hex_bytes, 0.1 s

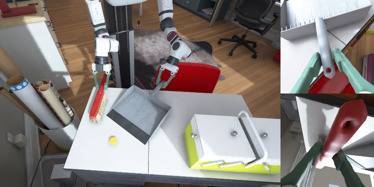R -188 550 518, -4 84 -54, 100 0 -8, 21. L 130 560 554, -39 77 -51, -79 0 62, 23. Camera 1382, 2 76 65, 100 -3 0

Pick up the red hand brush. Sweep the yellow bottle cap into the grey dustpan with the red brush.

800800800800800800FFF800800800800800800CB6
